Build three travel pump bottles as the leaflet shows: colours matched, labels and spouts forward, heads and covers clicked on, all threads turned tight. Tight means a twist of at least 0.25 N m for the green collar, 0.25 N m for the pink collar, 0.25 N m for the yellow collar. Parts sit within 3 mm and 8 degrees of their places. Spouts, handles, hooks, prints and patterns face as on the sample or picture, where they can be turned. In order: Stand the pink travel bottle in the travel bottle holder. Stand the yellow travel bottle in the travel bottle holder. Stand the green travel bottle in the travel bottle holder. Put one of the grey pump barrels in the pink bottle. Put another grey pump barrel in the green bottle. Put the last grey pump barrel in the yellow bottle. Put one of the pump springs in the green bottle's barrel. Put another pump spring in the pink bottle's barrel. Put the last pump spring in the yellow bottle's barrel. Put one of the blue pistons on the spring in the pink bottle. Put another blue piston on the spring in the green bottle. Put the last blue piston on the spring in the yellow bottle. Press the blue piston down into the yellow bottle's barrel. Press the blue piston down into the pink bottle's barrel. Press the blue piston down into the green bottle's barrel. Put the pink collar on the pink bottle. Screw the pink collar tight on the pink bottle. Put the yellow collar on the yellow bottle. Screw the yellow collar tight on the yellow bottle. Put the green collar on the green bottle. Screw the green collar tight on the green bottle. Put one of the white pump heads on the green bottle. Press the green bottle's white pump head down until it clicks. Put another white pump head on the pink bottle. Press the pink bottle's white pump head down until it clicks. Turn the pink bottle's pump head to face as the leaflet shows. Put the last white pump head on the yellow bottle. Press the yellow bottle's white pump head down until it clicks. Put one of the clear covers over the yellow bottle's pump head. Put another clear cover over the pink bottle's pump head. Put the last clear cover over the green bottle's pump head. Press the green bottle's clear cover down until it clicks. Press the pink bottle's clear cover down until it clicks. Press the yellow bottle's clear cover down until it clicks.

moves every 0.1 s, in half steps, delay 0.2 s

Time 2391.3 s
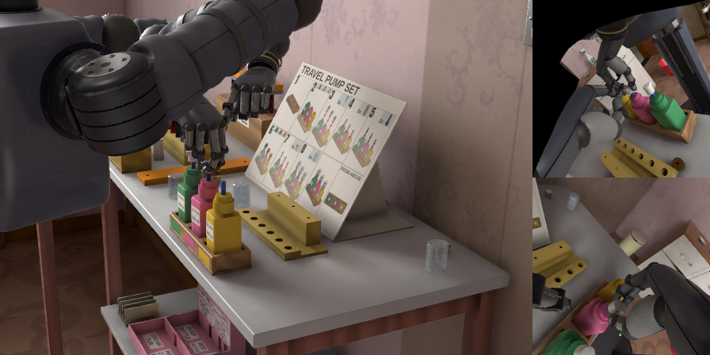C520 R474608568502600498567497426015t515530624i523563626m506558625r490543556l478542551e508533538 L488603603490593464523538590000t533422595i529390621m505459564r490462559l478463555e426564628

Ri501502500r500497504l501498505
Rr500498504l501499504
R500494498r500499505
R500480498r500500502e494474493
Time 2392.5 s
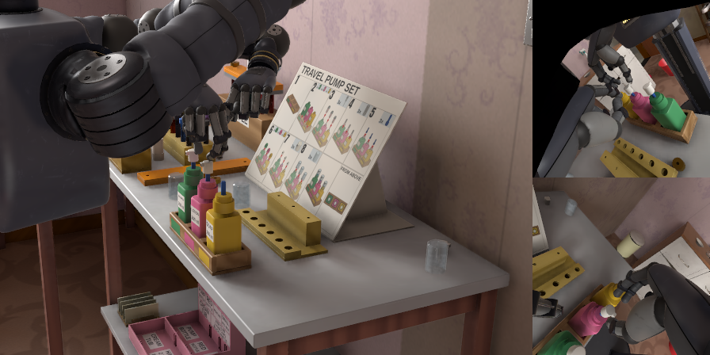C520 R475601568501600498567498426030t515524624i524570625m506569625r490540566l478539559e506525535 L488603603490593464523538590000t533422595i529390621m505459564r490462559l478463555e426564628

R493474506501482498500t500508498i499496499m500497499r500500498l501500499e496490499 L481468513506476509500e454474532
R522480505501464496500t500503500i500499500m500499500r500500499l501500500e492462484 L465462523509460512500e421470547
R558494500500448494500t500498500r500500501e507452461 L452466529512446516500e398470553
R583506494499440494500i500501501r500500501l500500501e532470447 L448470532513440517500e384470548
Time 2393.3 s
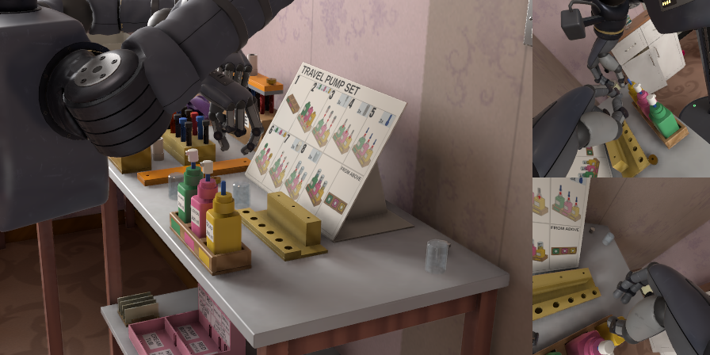C520 R490599568506600499594494466027t515526624i523568626m506568625r490540566l479539560e511518525 L475593611492595471471526592000t533422595i529390621m505459564r490462559l478463555e398554640

R597528490496438493500e561526406 L448482532512436514500e392474498
R598532490496440493500 L448484532513438511500e401478492
R599532492496440493500e550540395 L451486533513438511500e403480485
R597534492495440495500e554566385 L451488533511436510500e410484479
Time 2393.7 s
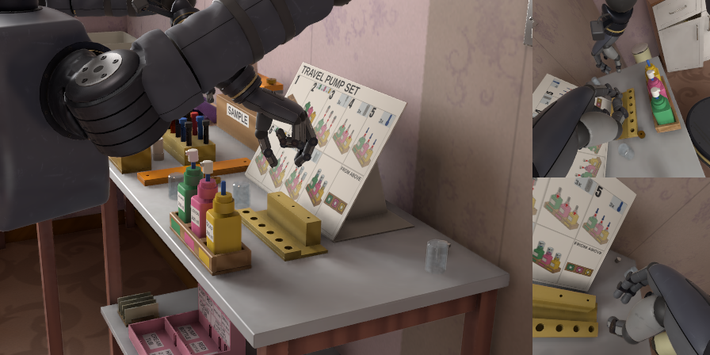C520 R511605566510599500599490512027t515525624i523568626m506568625r490540566l479539560e524521507 L464590619494597477429512570000t533422595i529390621m505459564r490462559l478463555e374548642

R599536492494442493500e546582381 L448488532511436510500
R599536494494442493500e530580389 L448488532513436509500
R599538494494442493500e515566403 L450488531512436507500
R600540495492442494500e508558424 L451490533512436505500
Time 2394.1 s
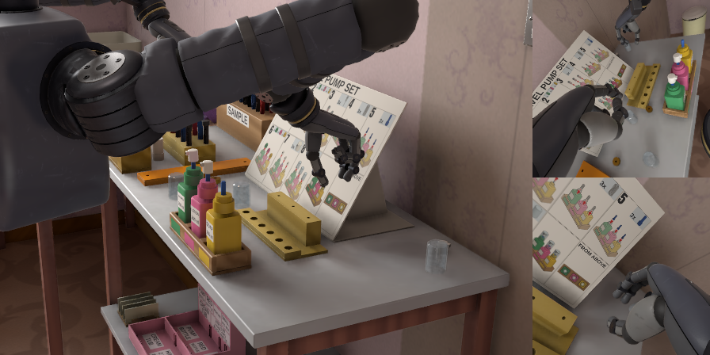C520 R532612565514599501583488554027t515525624i523568626m506568625r490540566l479539560e534533483 L453587626496599484405501530000t533422595i529390621m505459564r490462559l478463555e354545638

R598542496492442494500e503550448 L449492534510434506500
R597546498493442496500e502532475 L449492534510434506500
R591548500493444496500e501498512 L453492533509438504500
R571538503495456497500e501478537 L461494526509450502500
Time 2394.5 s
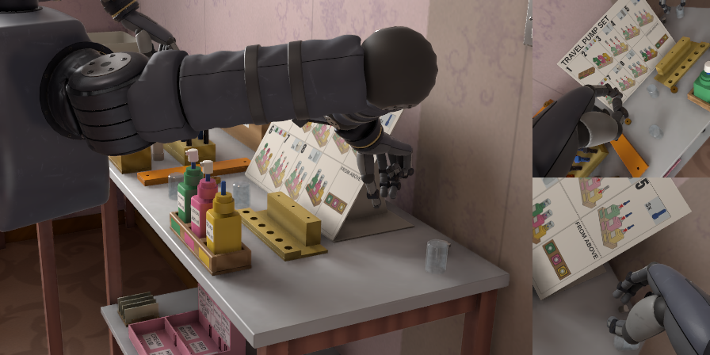C520 R553620564518598501551489585027t515525624i523568626m506568625r490540566l479539560e537545467 L442585633498600491402496482000t533422595i529390621m505459564r490462559l478463555e340546633

R551524506497468497500e499466552 L472498519506462500500
R532512504499482496500e496468542 L477498516504470501500
Re497482521 L477498514504472501500
R503498497500500498500 L484498508502480501500
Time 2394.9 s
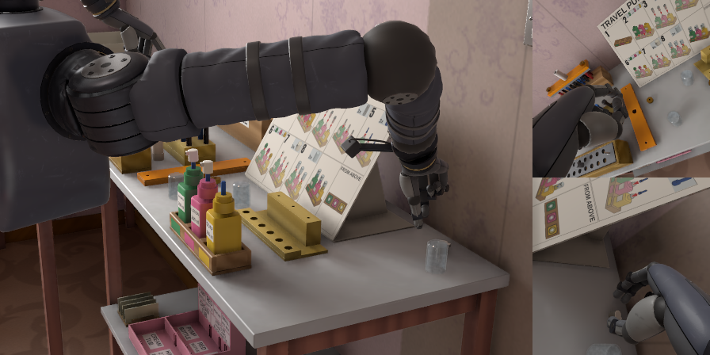C520 R568629564519598503520493598027t515525624i523568626m506568625r490540566l479539560e537542473 L434584639499600496416497446000t533422595i529390621m505459564r490462559l478463555e334549629

L492498502502490501500
R500500500
hold
hold
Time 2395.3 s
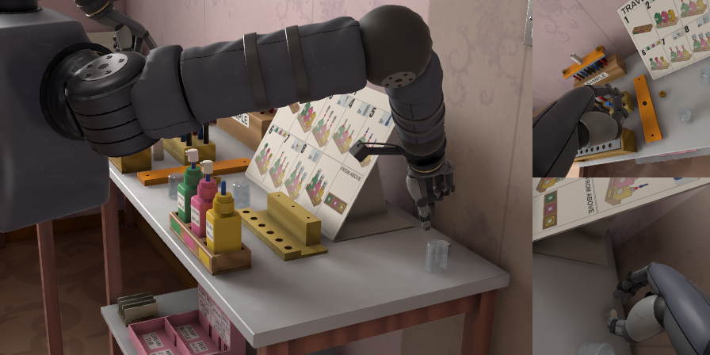C520 R570629564521598503517493598027t515525624i523568626m506568625r490540566l479539560e536539476 L431583641499600498425499434000t533422595i529390621m505459564r490462559l478463555e333550629

R507504502498504500500e502510501 L500500500
R516512504498510500500e505522505
R524520506496514501500e507532511
R531524509496516501500e506534517
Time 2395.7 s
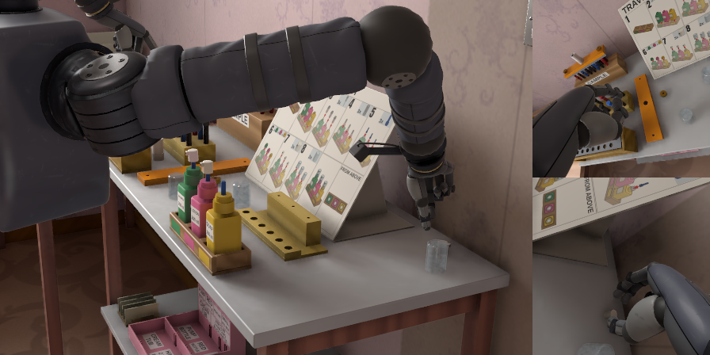C520 R571629565521598503518493598027t515525624i523568626m506568625r490540566l479539560e536540477 L431583641499600499425499434000t533422595i529390621m505459564r490462559l478463555e333550629

R531522509496516499500e505530519
R527520508496514499500e504530516
R517514504498510499500e503522512
R508506500e501510506
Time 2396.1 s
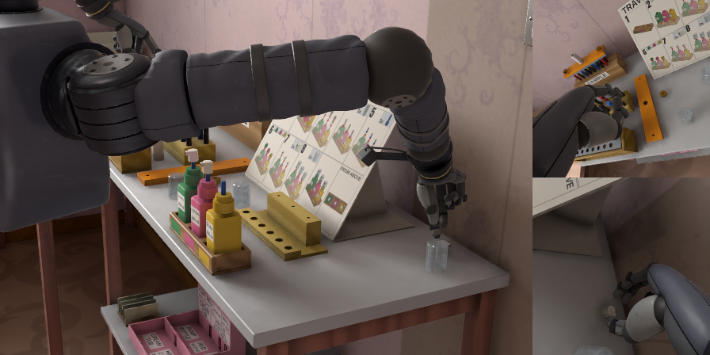C520 R577634566520598497530496595027t515525624i523568626m506568625r490540566l479539560e538546480 L431583641499600499425498434000t533422595i529390621m505459564r490462559l478463555e333550629

Re500502502
hold
hold
R500508500e501510496
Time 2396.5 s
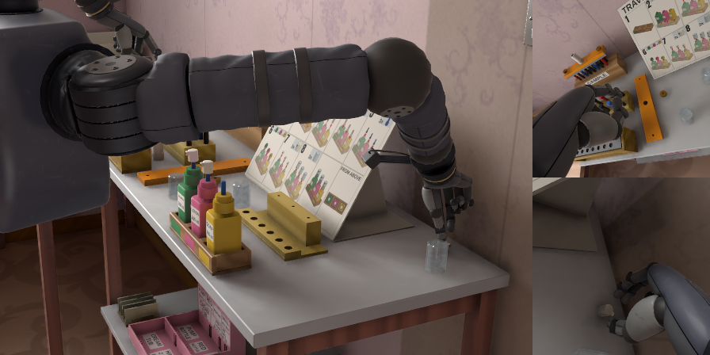C520 R579636567520598495534497594027t515525624i523568626m506568625r490540566l479539560e538549481 L431583641499600499425498434000t533422595i529390621m505459564r490462559l478463555e333550629

R500522500e502528493
R500532498e503534497
R500532498
R500522500500500500500
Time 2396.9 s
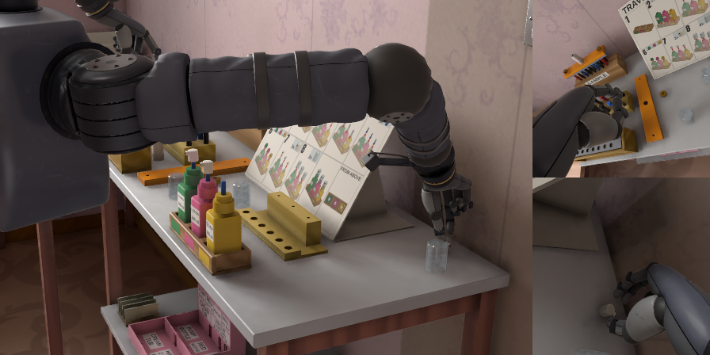C520 R579638567520598496534497594027t515525624i523568626m506568625r490540566l479539560e538552480 L431583641499600499425499434000t533422595i529390621m505459564r490462559l478463555e333550629

hold
hold
hold
Ri500498499
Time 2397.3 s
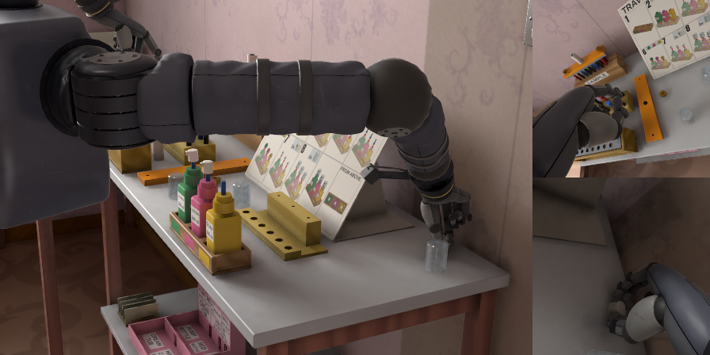C520 R579643566520598495534498594027t515525624i523568626m506568625r490540566l479539560e538556481 L431583641499600499425498434000t533422595i529390621m505459564r490462559l478463555e333549629

Rt500504500i500493499m500496500
Ri500494500
R500500500t500504500m500496500
Rt500503500i500496500m500496500
Rt500503500i500495500m500496500
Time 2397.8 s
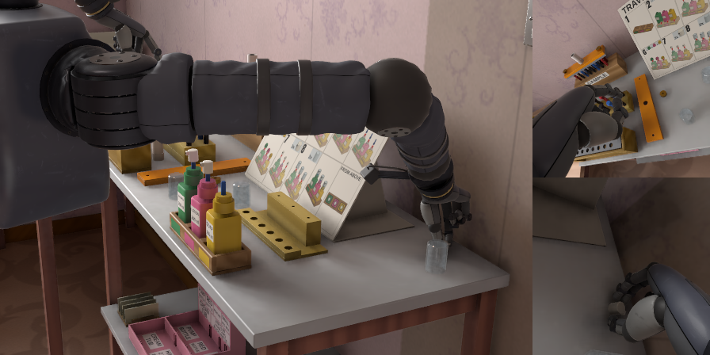C520 R579643567520598495534498594020t515528624i523563625m506565625r490540566l479539560e538556481 L431583641499600499425498434000t533422595i529390621m505459564r490462559l478463555e333549629

Rt500503500i500495500m500496500
Rt500499500i500499500m500495500
Rm500495500
Rt500502500i500498500m500500499
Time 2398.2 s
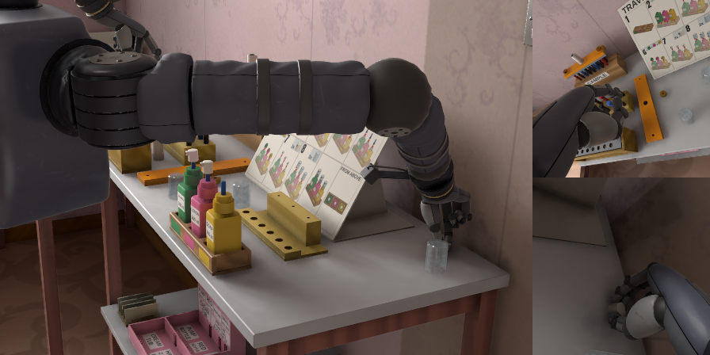C520 R579643567520598495534497594013t515531624i524559626m506560625r490540566l479539560e538556481 L431583641499600499425498434000t533422595i529390621m505459564r490462559l478463555e333549629

Rt500508498i500495499m500500499r500500499l500500499
Ri500496499r500500497l500500497
Rt500505499
Rt501505499i499496499m500497499r500500497l501500497
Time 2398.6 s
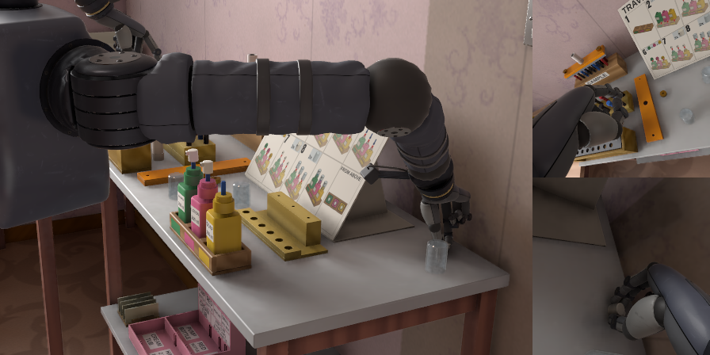C520 R579643567520598495534498594012t515531624i524557626m506559625r490540566l479539559e538556481 L431583641499600499425498434000t533422595i529390621m505459564r490462559l478463555e333549629

Rt501506499r500500497
R500490500l501501498
R498476499r500501498l500501498
R485454498503508503500r500501498
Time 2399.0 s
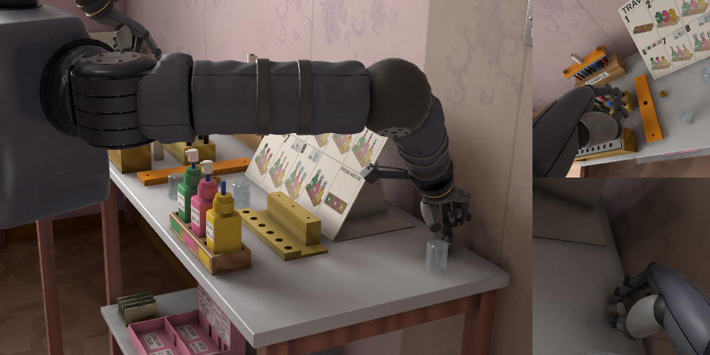C520 R579643567520598495534498594011t515531624i524557626m506558625r490540562l479539556e538556481 L431583641499600499425498434000t533422595i529390621m505459564r490462559l478463555e333549629

R466434494504520507500i499496498l500501499
R446428489506532509500t502507498r500501498l500501499
R429432487507540511500
R420440485508546515500t502508498i499495499l500500499
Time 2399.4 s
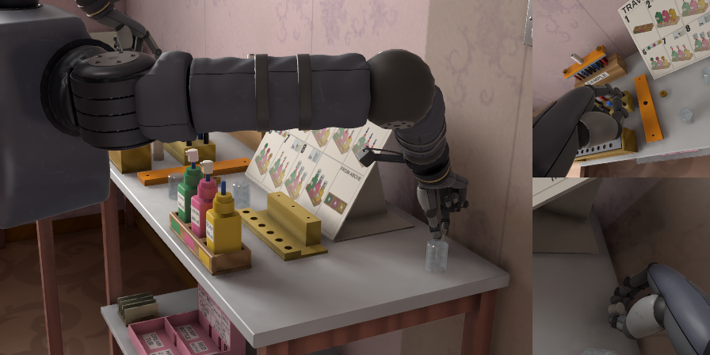C520 R575634566517598496540497592011t515531624i524557626m507558625r490541560l479540554e538551476 L431583641499600499425498434000t533422595i529390621m505459564r490462559l478463555e333549629

R414448485508550516500t501509498m500496499r499501498l500500498
R411454483506552517500i499494498
R409458484502552518500l500501499
R407460484501554518500e498470523
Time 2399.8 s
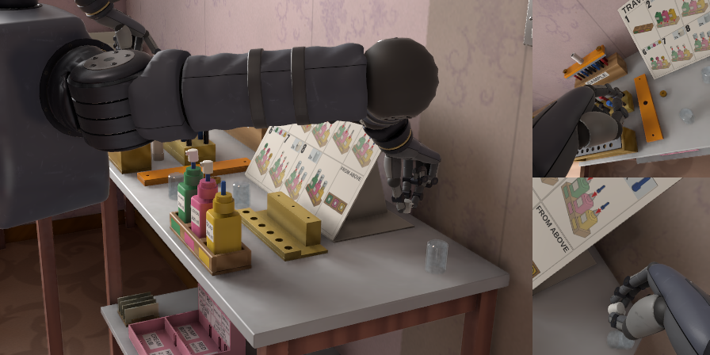C520 R558620563507600498568497573011t516532624i524557626m507558625r490542558l478541552e537547469 L431583641499600499425498434000t533422595i529390621m505459564r490462559l478463555e333549629

R405464485499554519500
R403466483497554519500m499497498r500501499
R403468483495554520500
R403470483493554520500
